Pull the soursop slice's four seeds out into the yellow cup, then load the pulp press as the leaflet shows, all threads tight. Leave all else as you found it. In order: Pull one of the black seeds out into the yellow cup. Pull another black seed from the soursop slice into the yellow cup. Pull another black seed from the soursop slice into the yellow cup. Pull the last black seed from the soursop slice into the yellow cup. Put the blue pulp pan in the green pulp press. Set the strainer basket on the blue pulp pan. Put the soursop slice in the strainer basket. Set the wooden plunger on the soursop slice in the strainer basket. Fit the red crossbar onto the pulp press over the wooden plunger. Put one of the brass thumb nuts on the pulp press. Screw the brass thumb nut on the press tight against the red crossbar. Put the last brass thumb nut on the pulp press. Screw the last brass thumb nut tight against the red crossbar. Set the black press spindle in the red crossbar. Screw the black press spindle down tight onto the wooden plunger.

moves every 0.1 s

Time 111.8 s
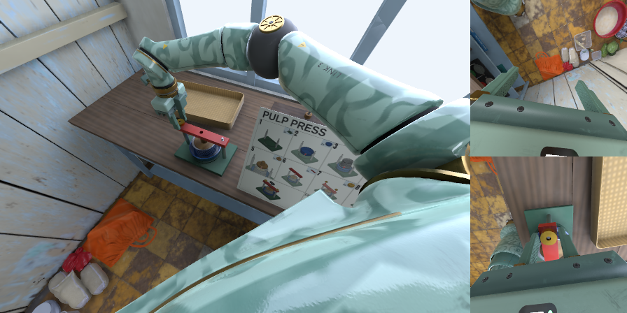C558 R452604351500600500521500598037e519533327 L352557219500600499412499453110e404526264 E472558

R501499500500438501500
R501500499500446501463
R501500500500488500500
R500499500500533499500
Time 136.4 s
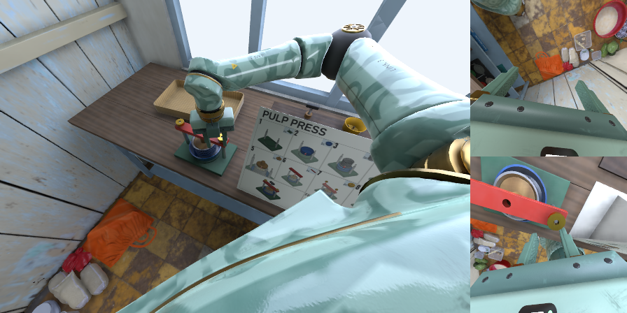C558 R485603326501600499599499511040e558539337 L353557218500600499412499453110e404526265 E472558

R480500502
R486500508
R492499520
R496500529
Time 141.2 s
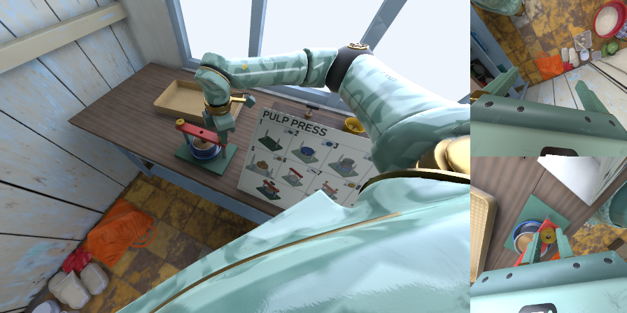C558 R490604332500600500538500408028e564546336 L353557218500600499412499453110e404526264 E472558

hold
R501500500500516500500
R501500500500528499500
R501500500500522499500
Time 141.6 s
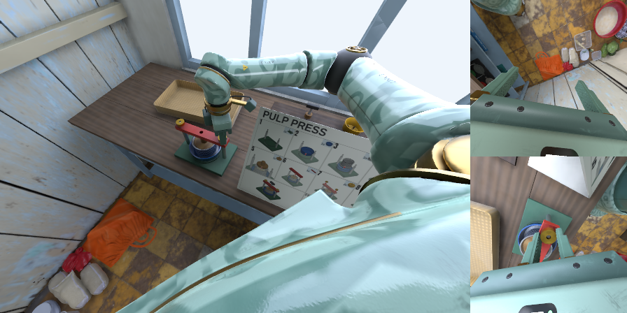C558 R490604332500600500517500401029e564548336 L353557218500600499412499453110e404526264 E472558

R501500499500510500500
hold
hold
R500499500500516500500
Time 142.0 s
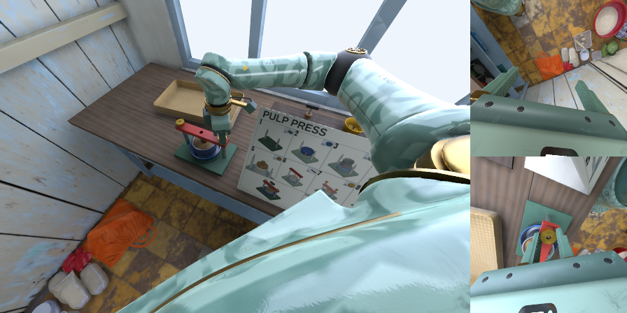C558 R490604332500600500512500401029e564548335 L353557218500600499412499453110e404526264 E472558

R500499500500528500500
R500499500500523500500
hold
hold
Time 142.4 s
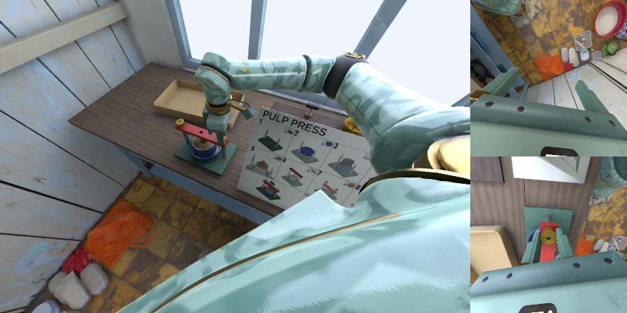C558 R490604332500600500487500401029e564550335 L353557218500600499412499453110e404526264 E472558

hold
R500500500500500500514
hold
hold
hold
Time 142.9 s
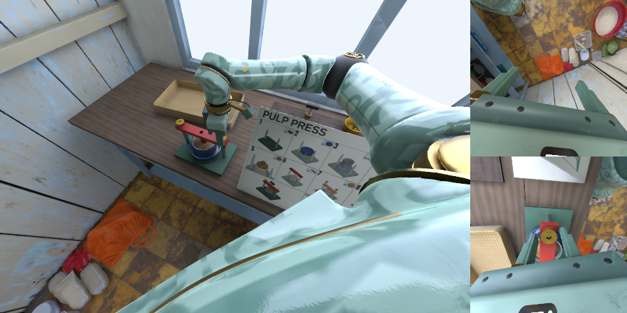C558 R490604332500600500487500401043e564550335 L353557218500600499412499453110e404526264 E472558

R501499499
hold
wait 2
R501487501
R502475504500497500500
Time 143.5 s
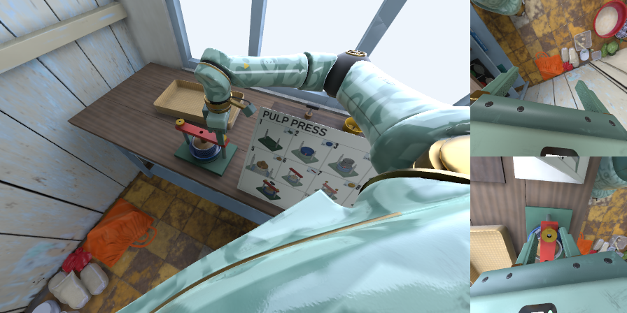C558 R491600333500600500487500401043e564549335 L353557218500600499412499453110e404526264 E472558

R509469517500485500500
R516472532500472500497
R523479544500464500500
R527487549500462500500
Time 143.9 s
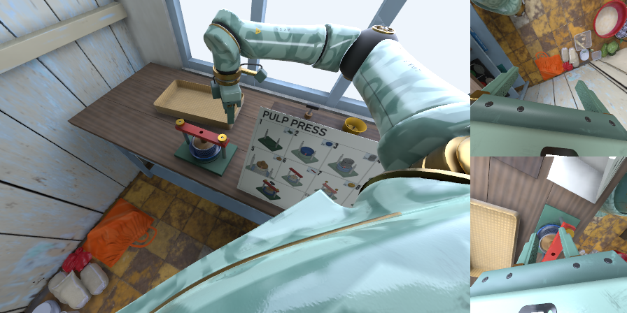C558 R498590347500600500527500404040e569539336 L352557218500600499412499453110e404526264 E472558

R534495548500461500500
R540499544500460500500
R546503539500459500500
R549505535500459500497
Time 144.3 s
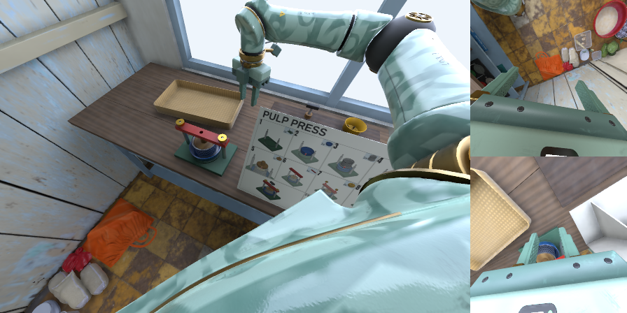C558 R515590366500600499576499435040e579534334 L352557218500600499412499453110e404526264 E472558

R552507530500460501500
R553508527500460501500
R555509523501460500500
R556510521501460500500
